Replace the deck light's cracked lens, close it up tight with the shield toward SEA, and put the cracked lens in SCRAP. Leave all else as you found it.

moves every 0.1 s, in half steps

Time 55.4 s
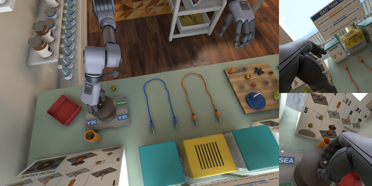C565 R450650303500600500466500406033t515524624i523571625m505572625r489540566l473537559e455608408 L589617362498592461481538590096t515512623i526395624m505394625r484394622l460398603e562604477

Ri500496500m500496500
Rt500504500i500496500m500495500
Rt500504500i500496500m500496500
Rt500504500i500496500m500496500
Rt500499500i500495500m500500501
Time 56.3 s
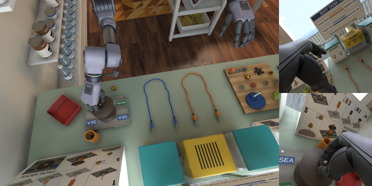C565 R450650304500600500466500406020t515530624i522566625m505565625r489540563l473537557e455608408 L589617362498592461481538590096t515512623i526395624m505394625r484394622l460398603e562604477

Rt501517495i499491498m500492498r500500497
Rt501517495i499490498l500500498
Rt501518494m500491497r500500497l500500498
Ri499490497r500501497l500500498
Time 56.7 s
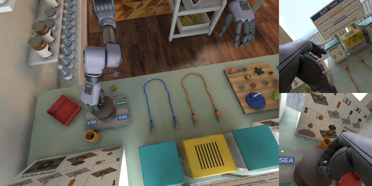C565 R449650303500600500466500406020t515530624i522565625m505565625r489540560l473537555e455608408 L589617362498592461481538590096t515512623i526395624m505394625r484394622l460398603e562604477

R500498500t502519494m500491496l500501498
R500482500t503520494i499489497r500501498l500501498
R500462500t503520493m500490496r500501498l500501498
R497444501t503521493
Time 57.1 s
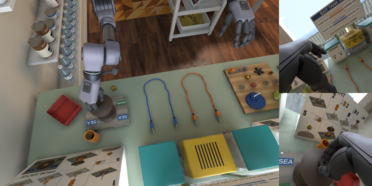C565 R449644304500600500466500406020t515530624i522565625m505565625r488542557l473538552e455608407 L589617362498592461481538590096t515512623i526395624m505394625r484394622l460398603e562604477

R492436505t502522492i499488496r500501499l500501499
R478454517500508500500t503524491m500489495
R459480531500518500500i499487496l500501499
R436504549500526500500l500501499
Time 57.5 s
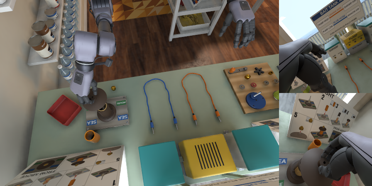C565 R443637309500600500458500409019t515531624i522565625m505565625r488543556l472540551e451608409 L589617362498592461481538590096t515512623i526395624m505394625r484394622l460398603e562604477

R420518558500530500500m500489496
R413524566502532501500
R416524565502532501500
R414528564500534500500
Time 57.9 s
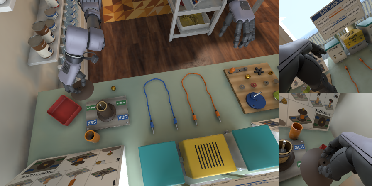C565 R425642323500600500437500422019t515531624i522565625m505565625r488543556l472540551e436608421 L589617362498592461481538590096t515512623i526395624m505394625r484394622l460398603e563604477

R418536562500534500500
R432554552500528500500
R448576541502520501500
R471592524502512501500
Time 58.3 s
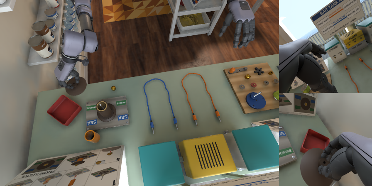C565 R411655333500600500424500435019t515531624i522565625m505565625r488543556l472540551e424605431 L589617362498592461481538590096t515512623i526395624m505394625r484394622l460398603e562604477

R486600510
R496592502
R500570500
R503550499
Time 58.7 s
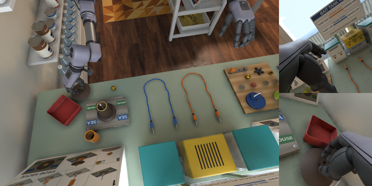C565 R410674334500600501423500436019t515531624i522565625m505565625r488543556l472540551e429607430 L589617362498592461481538590096t515512623i526395624m505394625r484394622l460398603e562604477

R503532499t502518495i499490497m500491497
R500516500t501506498i500497499m500497499
Rt500499500i500501500m500501500
R500500500
Ri500501500m500501500
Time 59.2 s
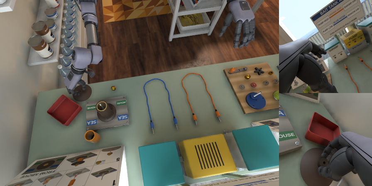C565 R410677334500600500423500436023t515528624i522567625m505567626r488543556l472540551e430607429 L589617362498592461481538590096t515512623i526395624m505394625r484394622l460398603e562604477

Rt500500499i500501500m500501500
Rt500498500i500503500m500503500
Rt500494500i500505500m500505500r500499503l500499502
Ri500503500r500498506l500499504
Rm500502500r500497507l500499505
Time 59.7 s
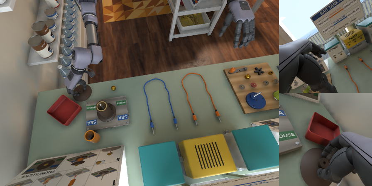C565 R410677334500600500423500436033t515523624i523571626m505571626r488541560l473539553e430607429 L589617362498592461481538590096t515512623i526395624m505394625r484394622l460398603e562604477

Rr500499505l500499505
Rm500499500r500500504l500499504
Rl500499503
Rl500499502
hold
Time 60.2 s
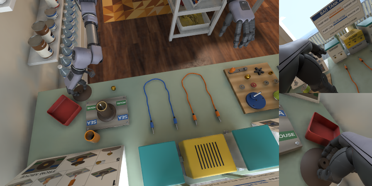C565 R410677334500600500423500436033t515523624i523571625m505571626r489540565l473537559e430607429 L589617362498592461481538590096t515512623i526395624m505394625r484394622l460398603e562604477

R500496500t500498501i500502500m500502500
R500478500t500495501i501505500m500506500
R501456498t500492500i501509500m500509500
R507438493497498498500t500490500i501510500m500510500
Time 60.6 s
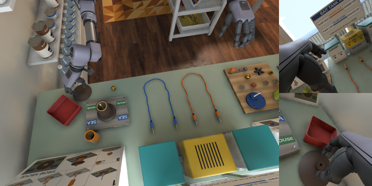C565 R411670334500600500423500436047t515516625i523578626m505578626r489540566l473537559e429607430 L589617362498592461481538590096t515512623i526395624m505394625r484394622l460398603e562604477

R517428485493494493500t500489500i501511500m500511500
R529436476488490485500t500488500i501511500m500511500
R538448467485486479500i501508500m500508500
R546458461483482475500
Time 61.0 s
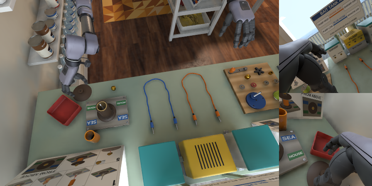C565 R418657327512599490429502429072t515504625i524590626m505590626r489540566l473537559e425605432 L589617362498592461481538590096t515512623i526395624m505394625r484394622l460398603e562604477

R547460459480482476500t500498500
R547462459480484476500
R547464459478484474500
R547462456478484474500
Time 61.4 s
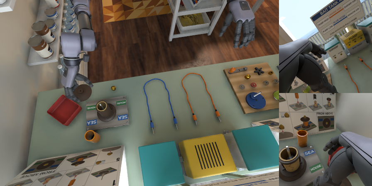C565 R429649318532592478439502420074t515502625i525591626m505591626r489540566l473537559e423605431 L589617362498592461481538590096t515512623i526395624m505394625r484394622l460398603e562604477

R547464459481484474500
R545470460480482476500
R543482461482484477500
R542508467487490483500
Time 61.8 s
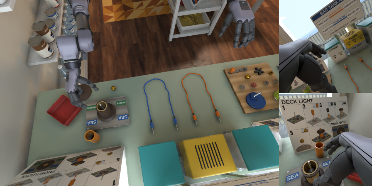C565 R440643309550582471450500414074t515502625i525591626m505591626r489540566l473537559e422605427 L588617362498592461481538590096t515512623i526395624m505394625r484394622l460398603e562604477

R542532472494494491500i500499500m500498500
R534548479498498496500t500503500i500496500m500496500
R526554486
R520550491t500504500
